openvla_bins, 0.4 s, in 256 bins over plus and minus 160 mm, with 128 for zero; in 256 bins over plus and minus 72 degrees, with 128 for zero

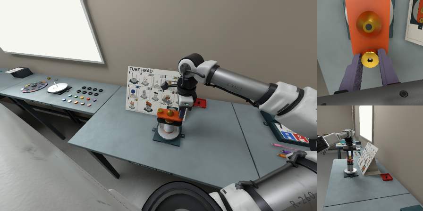R 105 36 493, 0 74 68, 7 -67 74, 26. Base. Camera 545, 0 -74 -68

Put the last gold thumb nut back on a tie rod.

128 128 128 128 189 184 0 128 128 128
